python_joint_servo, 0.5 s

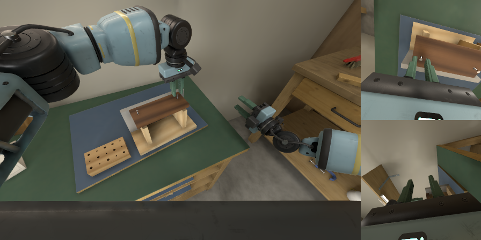R joints 91 66 -108 112 -69 -35 53, 560 -246 150, 87 49 1, 1 0 -100, 40. L joints 119 4 -101 59 103 -85 -95, 580 12 195, 3 -1 -100, -51 86 -2, 20. Torso joints 468. Base. Head 0 50. Camera 151 0 532, 64 0 -77, 0 -100 0
right.servo_j([1.593, 1.148, -1.877, 1.952, -1.206, -0.619, 0.929])
right.gripper.move(0.040)
left.servo_j([2.080, 0.069, -1.761, 1.037, 1.805, -1.490, -1.663])
left.gripper.move(0.020)
torso.move(0.468)
base.move(0.000, 0.000, 0.000)
head.move(-0.001, 0.873)

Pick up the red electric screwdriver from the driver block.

right.servo_j([1.593, 1.149, -1.877, 1.953, -1.205, -0.619, 0.928])
left.servo_j([2.109, 0.068, -1.735, 1.025, 1.815, -1.532, -1.670])
